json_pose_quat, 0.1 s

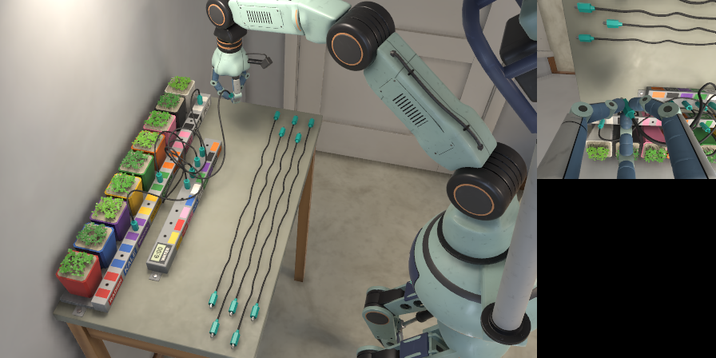R 566 -256 988, 0 1 -100, 46 89 1, 8, tips 0 -12 143, 11 6 144, -11 6 144. Base. Camera 214 810 1909, 16 -65 -74, -97 -23 0
{"arm": {"position": [0.566, -0.256, 0.988], "rotation": [0.001, -0.238, -0.971, -0.004], "gripper": 0.008, "thumb": [0.000, -0.012, 0.143], "index": [0.011, 0.006, 0.144], "middle": [-0.011, 0.006, 0.144]}, "base": [0.000, 0.000, 0.000]}

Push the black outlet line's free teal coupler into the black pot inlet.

{"arm": {"position": [0.587, -0.254, 1.001], "rotation": [-0.022, -0.338, -0.939, -0.055], "gripper": 0.007, "thumb": [0.000, 0.003, 0.135], "index": [-0.015, -0.005, 0.125], "middle": [0.015, -0.005, 0.126]}}
